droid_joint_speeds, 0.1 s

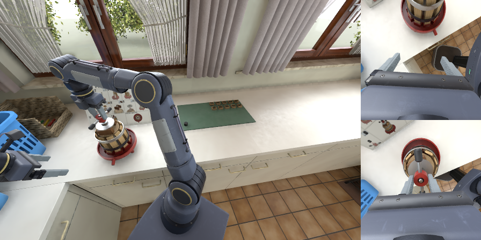R joints -5 31 10 60 -25 94 85, 542 -220 273, 0 0 -100, -95 -30 0, 37. L joints -10 35 16 76 -6 67 -61, 523 13 217, 3 -42 -91, -100 -8 0, 110. Torso joints 584. Base. Head -59 46. Camera 15 -70 665, 36 -59 -72, -86 -52 0

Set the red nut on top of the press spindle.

[0.00, -0.01, 0.00, 0.01, 0.00, 0.00, 0.00, 0.30, 0.00, 0.00, 0.00, 0.01, 0.00, 0.00, 0.00, 0.00, 0.000, 0.000, 0.000, 0.00, 0.00, 0.00]
